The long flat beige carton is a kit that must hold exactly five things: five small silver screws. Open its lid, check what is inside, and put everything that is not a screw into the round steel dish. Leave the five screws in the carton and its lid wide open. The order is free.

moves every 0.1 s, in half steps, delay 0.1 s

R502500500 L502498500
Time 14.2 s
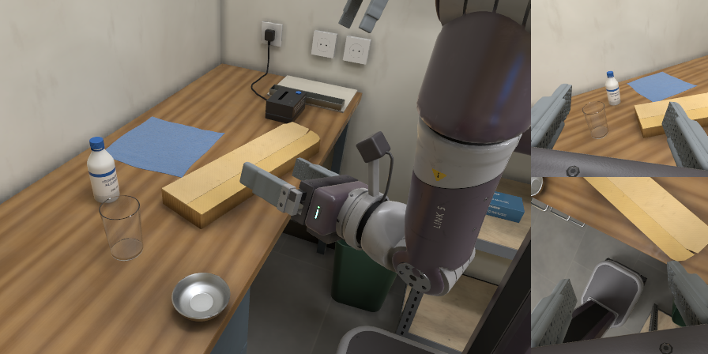C535 R555561484465590474477519596094e605452476 L510581370432508573571531563094e543508321

R502502500 L502502500
R502512500e500512500 L502512500e500514500
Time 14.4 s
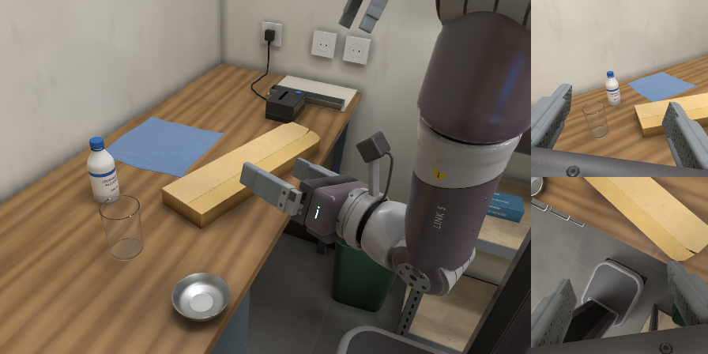C535 R555562484465590474477519596094e605452476 L510581370432508573571530563094e543508321

R502524502e502526498 L502524502e500526500
R502536502e502538498 L502534502e500536500
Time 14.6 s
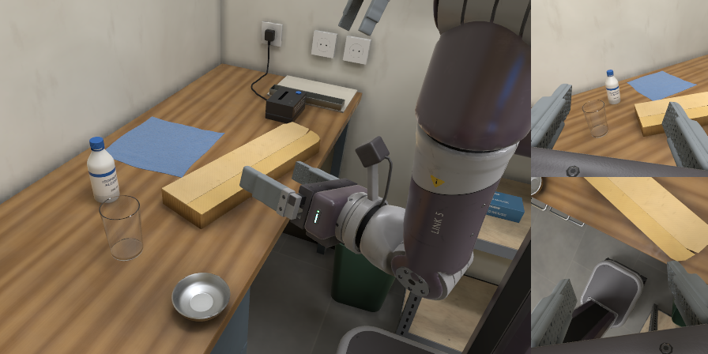C535 R555564484465590474477519596094e605453476 L510584370432508573571530563094e543510321

R502546500e498544502 L502544500e500546500
R502552500e495548505 L502550500e500552498
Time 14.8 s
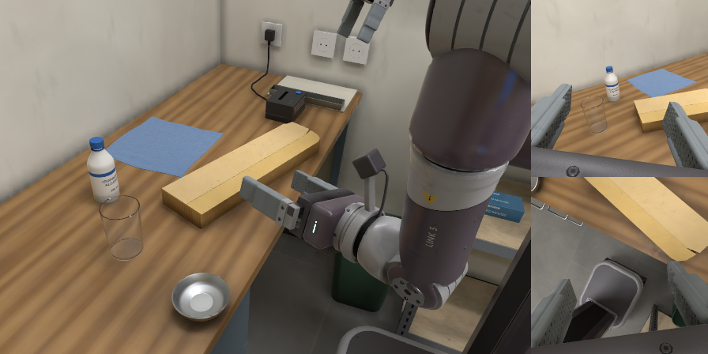C535 R555568484465590474477519596094e605457476 L510588370432508573571530563094e543514321

R502550500e497548503 L502550500e500552500
R502546500e500546502 L502546500e500548500
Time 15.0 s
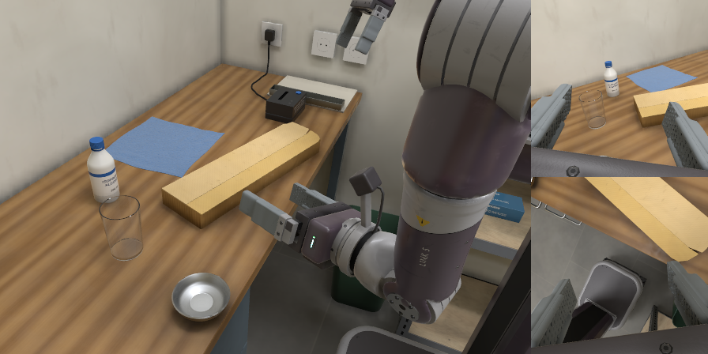C535 R555574484465590474477519596094e604462476 L510594370432508573571530563094e543520321

R502542500e500544500 L502542500e500544500
R504540501e502542500 L502540502e500542500
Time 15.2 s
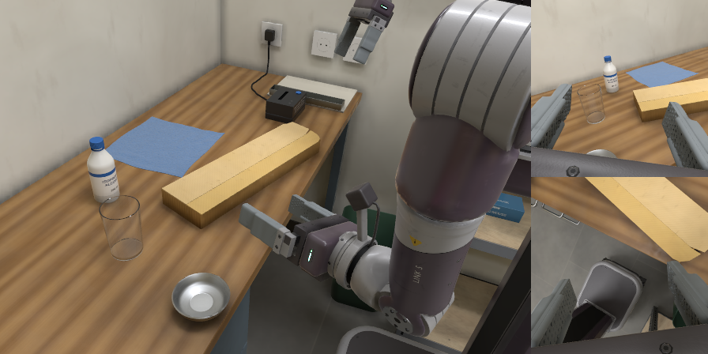C535 R555579484465590474477519596094e604468476 L510599370432508573571530563094e543525321

R504540501e502542498 L502538502e500540500
R502544500e500544500 L502542500e500544500
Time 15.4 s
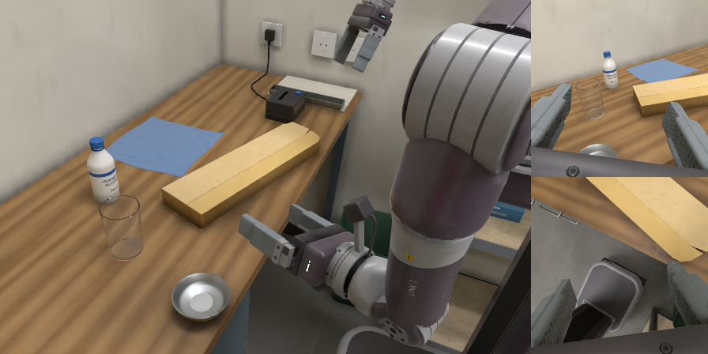C535 R556585484465590474477519596094e604474476 L510605370432508573571530563094e543532321

R502544502e500546500 L502544500e500546500
R502542502e500544500 L502542500e500544500
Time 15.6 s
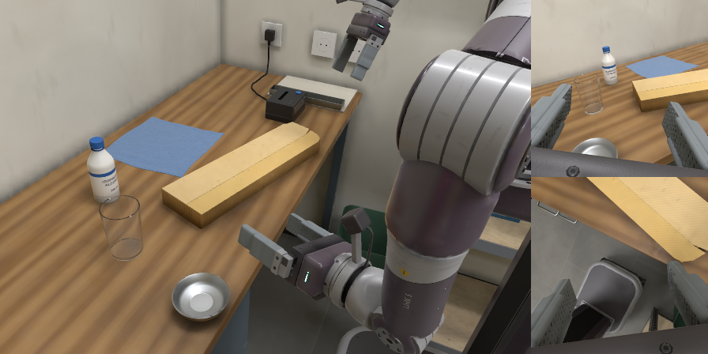C535 R555589484465590474477519596094e604477476 L510609370432508573571530563094e543534321

R502540500e500542500 L502540500e500542500
R502540500e500540500 L502538500e500540500
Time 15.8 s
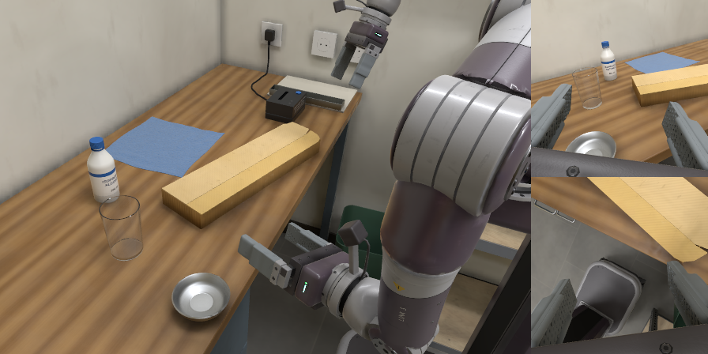C535 R555593484465590474477519596094e604482476 L510613370432508573571530563094e543539321

R502538500e502540498 L502536502e500538500
R502530500e505536495 L502530500e502532502
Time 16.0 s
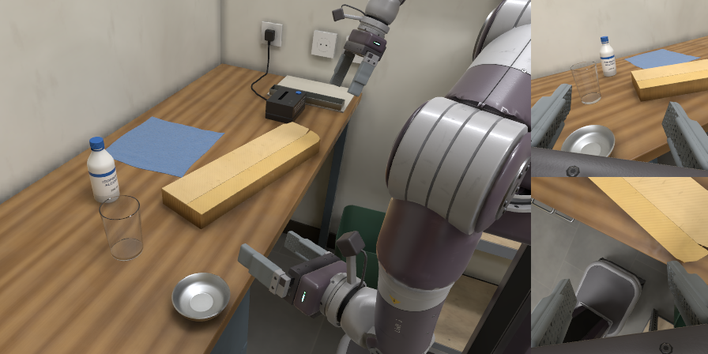C535 R555598484465590474477519596094e604486476 L510618370432508573571530563094e543544321

R502520500e508526494 L502520500e502520500
hold
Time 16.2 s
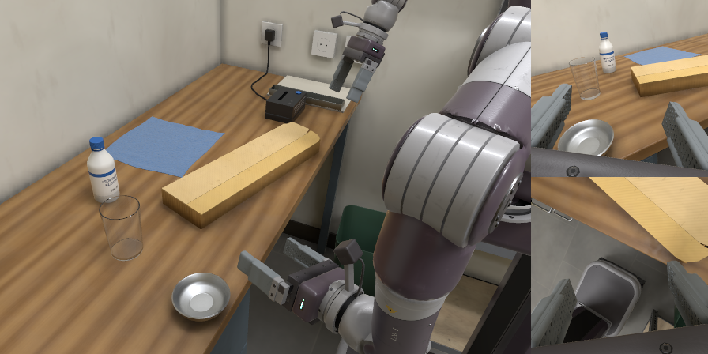C535 R555601484465590474477519595094e604490476 L510621370432508573571530563094e543548321

hold
hold
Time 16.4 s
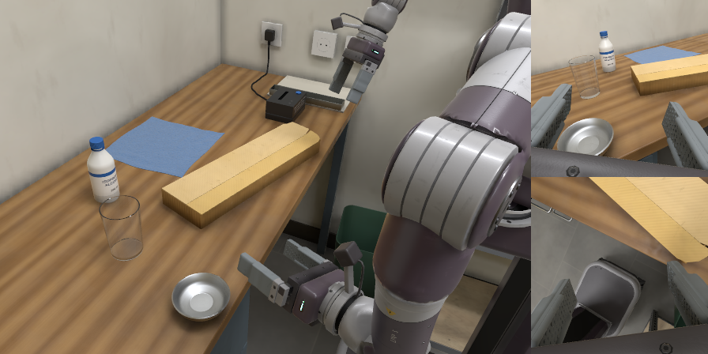C535 R555601484465590474477519596094e605492475 L510621370432508573571530563094e543548321

hold
hold
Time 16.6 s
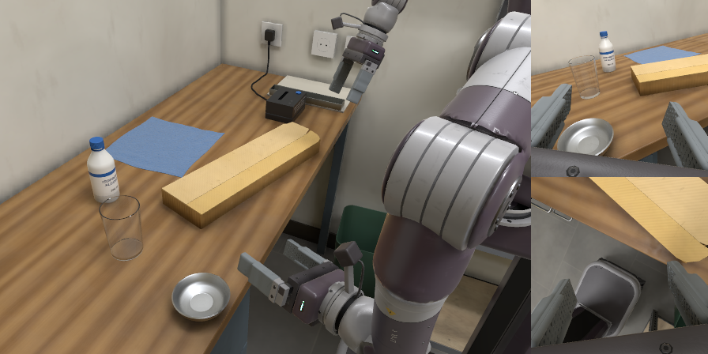C535 R555601484465590474477519596094e605492475 L510621370432508573571530563094e543548321

L500502516498500498500
L497504538495498495500
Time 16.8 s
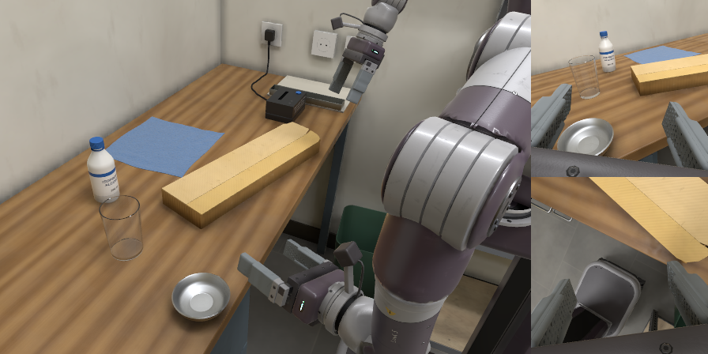C535 R555601484465590474477519596094e605492475 L510621370432508573571530563094e543548321

L493506566492496490500
L491510592491494486500
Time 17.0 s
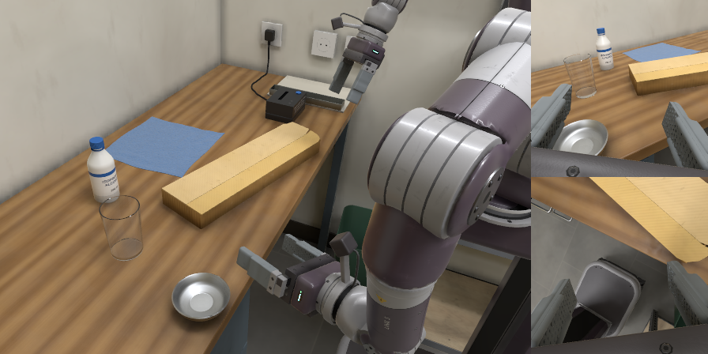C535 R556601484465590474477519596094e605492475 L509622376432511572572530563094e541548324

L495512605489494483500
L500512609487494483465
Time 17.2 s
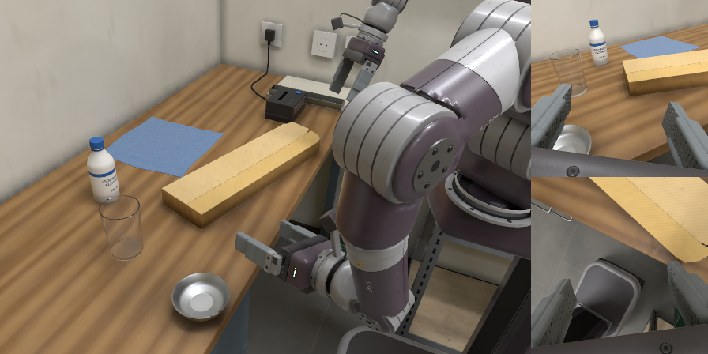C535 R555601484465590474477519596094e605492475 L508623386431518570572528564094e535547333

L505512612487496483500
L512510611489496485460
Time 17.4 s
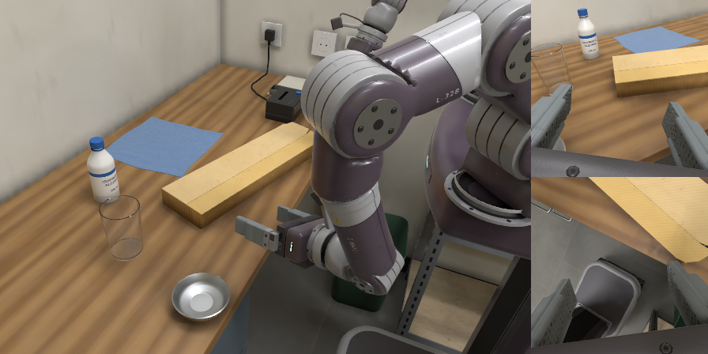C535 R555602484465590474477519596094e605492475 L508625401432528568573525564065e526544358

L517510608489494485462
L519510609489494485460
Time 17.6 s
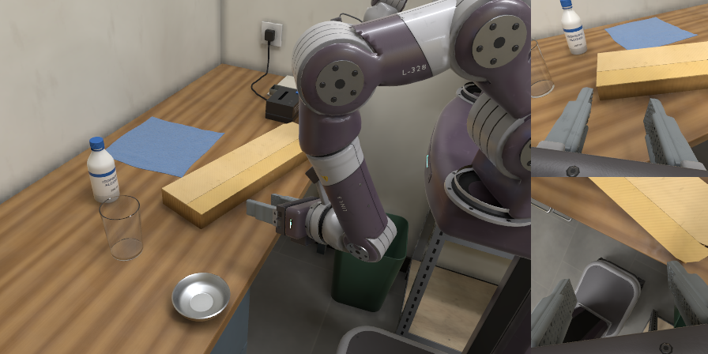C535 R555602484465590474477519596094e605492475 L509627413432535565573524564027e526542379

L522508610491496486473
L527508609491496486500
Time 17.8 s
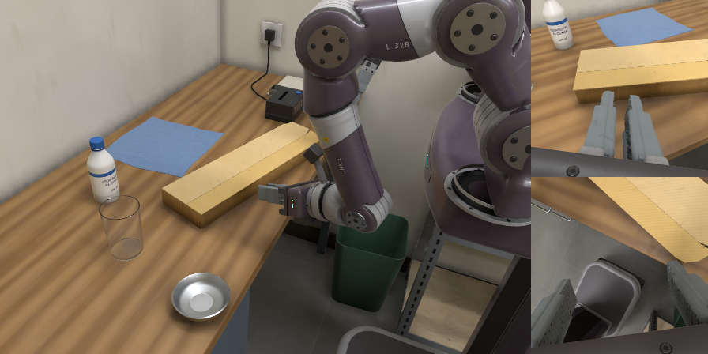C535 R555602485465590474477519596094e605492475 L510628422433539563573523564000e528540389

L531508607491494486500
L534508602491494484500
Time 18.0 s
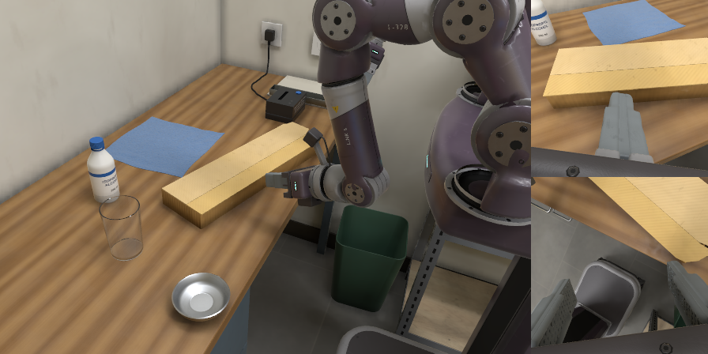C535 R556602485465590474477519596094e605492475 L513629434434545560573521565000e536537406

L537508592491496484500
R500498498 L535508580490496488500
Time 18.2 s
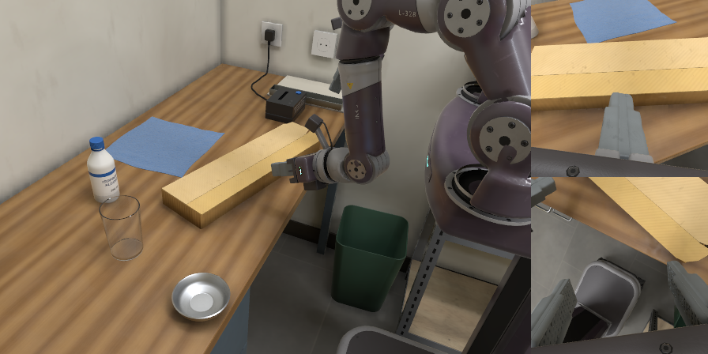C535 R556602485465590474477519596094e605492475 L517630445436551557573518566000e547533418

L526504555494496490500
L515502532495498493500
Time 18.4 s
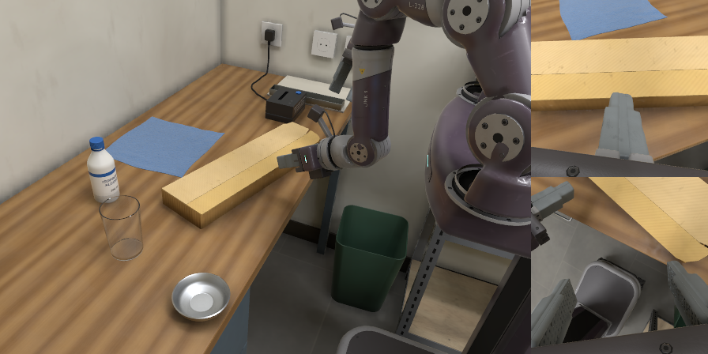C535 R556602485465590474477519596094e605492475 L520631454437555554573518566000e554530424

L505500513
hold
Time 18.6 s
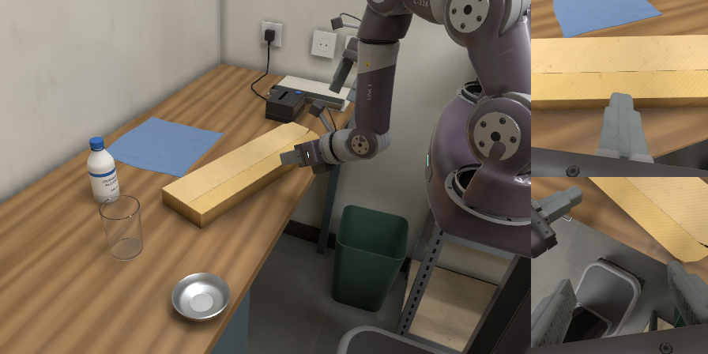C535 R556602485465590474477519595094e605492476 L521631457438557553573517567000e558529426

hold
L503498497
